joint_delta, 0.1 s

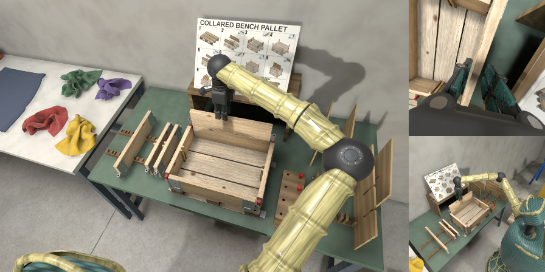R joints 121 44 72 91 -68 -93 -27, 785 -243 291, 0 0 -100, 95 -31 0, 30. Torso joints 459. Base. Camera 87 -257 1062, 60 9 -79, 1 -99 -11

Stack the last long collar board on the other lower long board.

R501479516487509486464503 B500500500
